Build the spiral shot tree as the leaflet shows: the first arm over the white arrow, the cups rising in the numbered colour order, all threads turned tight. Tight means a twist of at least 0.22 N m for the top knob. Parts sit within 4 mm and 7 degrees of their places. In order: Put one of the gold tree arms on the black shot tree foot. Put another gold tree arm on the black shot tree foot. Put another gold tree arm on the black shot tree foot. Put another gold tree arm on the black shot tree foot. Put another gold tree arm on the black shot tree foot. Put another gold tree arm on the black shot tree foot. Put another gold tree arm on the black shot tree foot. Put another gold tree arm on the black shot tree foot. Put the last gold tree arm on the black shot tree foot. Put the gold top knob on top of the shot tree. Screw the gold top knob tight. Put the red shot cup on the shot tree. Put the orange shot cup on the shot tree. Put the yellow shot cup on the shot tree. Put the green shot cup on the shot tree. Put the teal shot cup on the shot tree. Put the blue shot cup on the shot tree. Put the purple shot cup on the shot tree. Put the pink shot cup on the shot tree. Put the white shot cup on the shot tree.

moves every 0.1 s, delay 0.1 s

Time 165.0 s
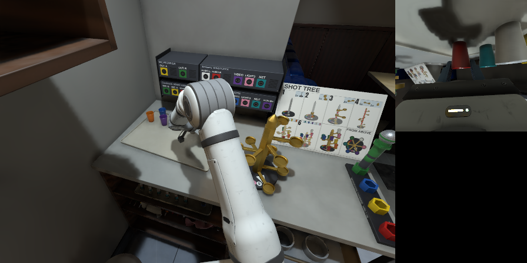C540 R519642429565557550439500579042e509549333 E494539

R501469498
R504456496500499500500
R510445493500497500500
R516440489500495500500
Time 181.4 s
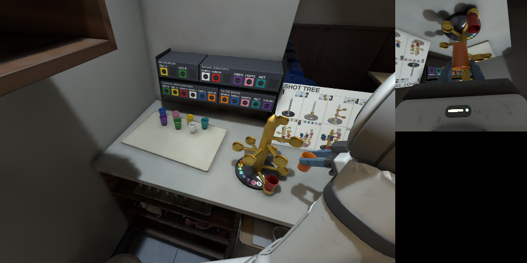C540 R589610348453564561421501439041e554520276 E494539

R499542535
R493531530
R490518522
R490509514
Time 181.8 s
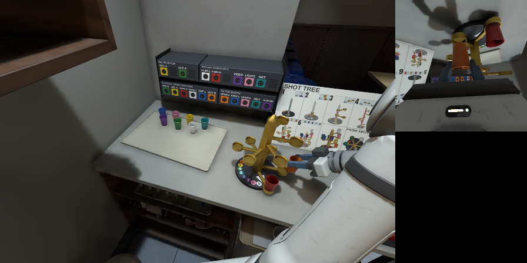C540 R589626361454564561421501439041e564524286 E494539

R494503507500500500500
hold
R500500500
hold
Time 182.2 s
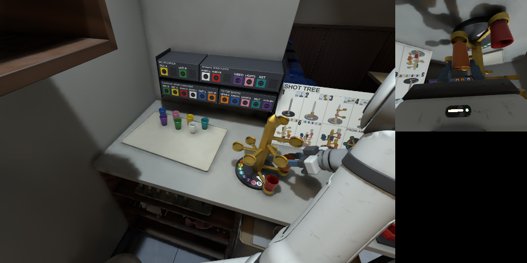C540 R586628364454564561421501439041e564524287 E494539

R500500500
R500502501
R500505501
R499509500
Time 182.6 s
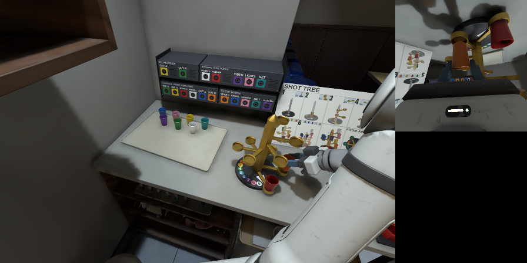C540 R586628364454564561421501439041e564524288 E494539

R500511500
R500509500
R500506500
R500503500
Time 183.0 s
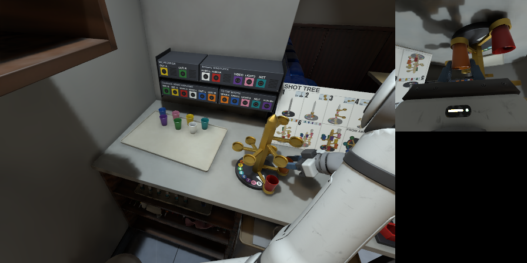C540 R586632364454564561421501439041e566525290 E494539

hold
hold
R500500500499500499510
hold
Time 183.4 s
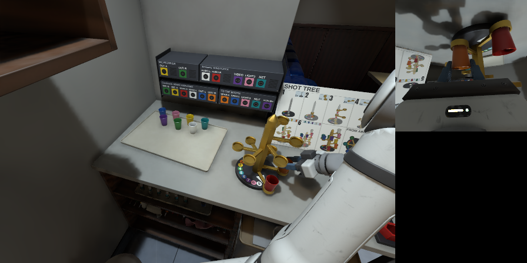C540 R586633364454565561421501439041e566525290 E494539

R500500500500500500500
hold
hold
hold
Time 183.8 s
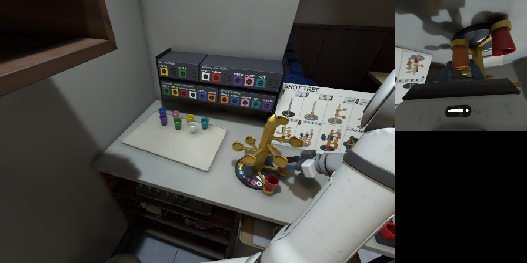C540 R586633364454565561421501439041e566525290 E494539

hold
hold
hold
hold
R503498496
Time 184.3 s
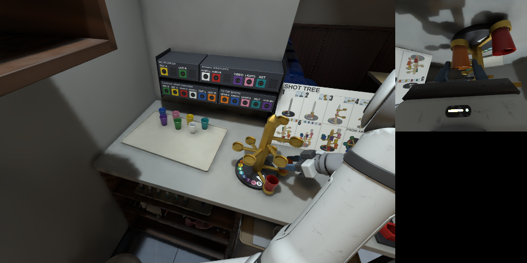C540 R586633364454565561421501439051e566525290 E494539

R507495490
R512490482
R514483476500500500503
R510471473
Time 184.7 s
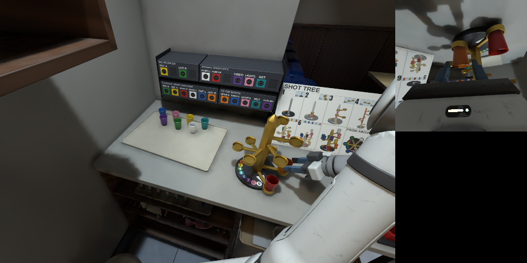C540 R591629357454565561421501439051e565524285 E494539

R504459472501501500500
R494449474
R486443477501501501500
R477442484502501502500
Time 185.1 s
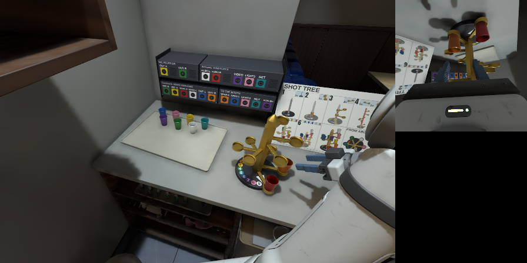C540 R589609347455564562420502440054e550519273 E494539

R469444491502500502500
R461450501503498503500
R454457510504497504500
R449466519505497504500
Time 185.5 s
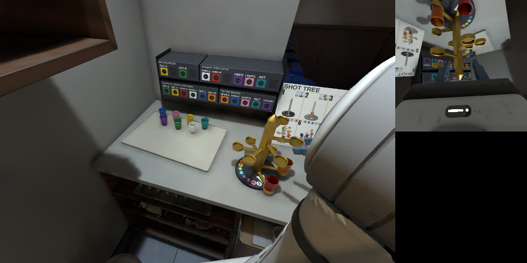C540 R574588346452559564421501439054e531518262 E494539

R446474526505496504500
R445482532504496504500
R446489536504496504500
R448497540504497503500
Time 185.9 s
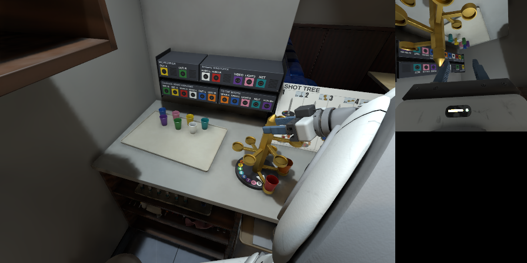C540 R551580358446553565424501435054e526519254 E494539

R451503544503498502500
R457511548501499501500
R462518551499500500500
R468524553498501499500
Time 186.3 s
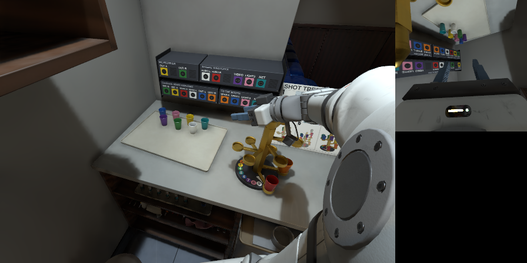C540 R535582374443551565425501434054e532518256 E494539

R472529554498501498500
R475532554498502497500
R477533554498503498500
R477533554498503498500
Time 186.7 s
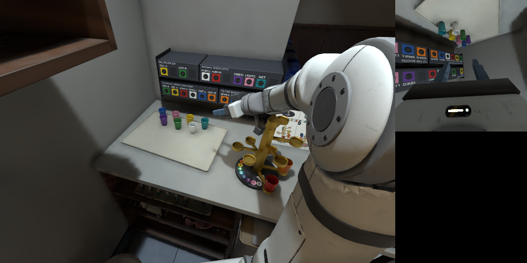C540 R522594399446555564424501435054e539519281 E494539

R476534554
R474534553499502499500
R474533553499502499500
R474533552
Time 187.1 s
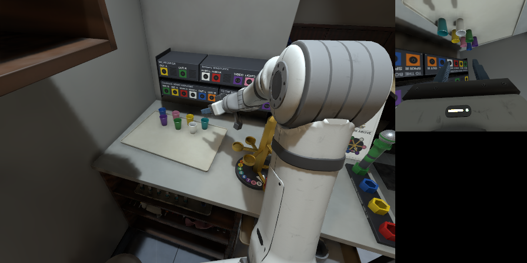C540 R511607420449557564422501437054e538525304 E494539

R474534552
R473536551500501500500
R474537549
R476538543
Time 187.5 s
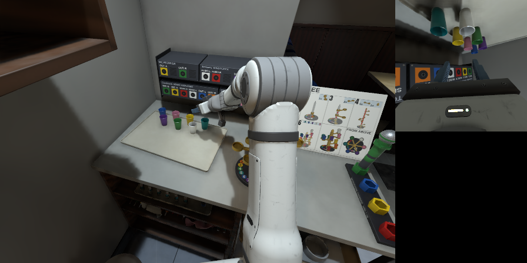C540 R500620441449557564422500438054e534538325 E494539

R480536535501501500500
R487529524
R492520514
R497511506
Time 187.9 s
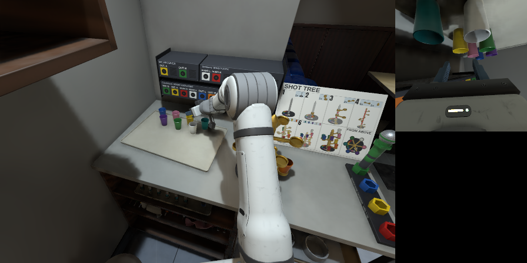C540 R493632452450557565421501438054e530548337 E494539

hold
hold
hold
hold
R498503502
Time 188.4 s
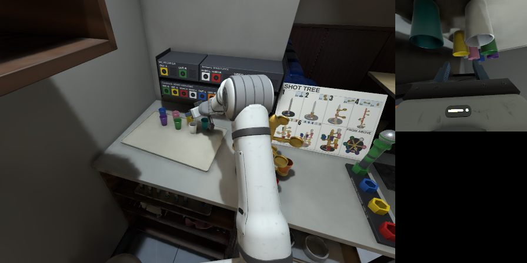C540 R493633452450557565421501439054e530548338 E494539

R496506505
R493510508
R492513509
R494515506
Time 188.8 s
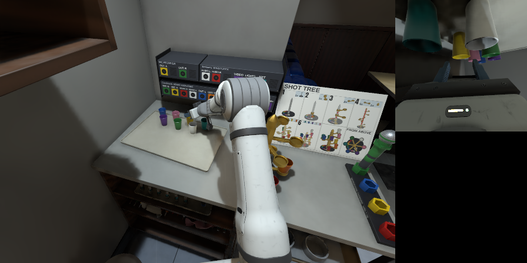C540 R491636455450557565421501439054e529552341 E494539

R497514503
R500511500
R500508500
hold
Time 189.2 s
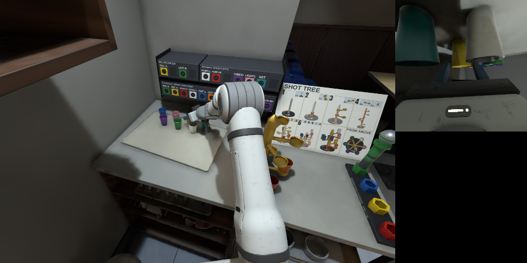C540 R490641456450557565421501439054e528555343 E494539

R500501500
hold
R500500500500500500485
hold
hold
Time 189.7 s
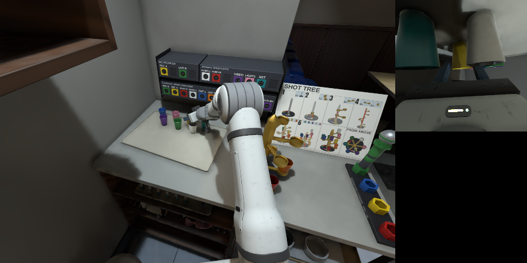C540 R490642456450557565421501439052e528555343 E494539

hold
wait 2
R500500499500500500496
hold
hold
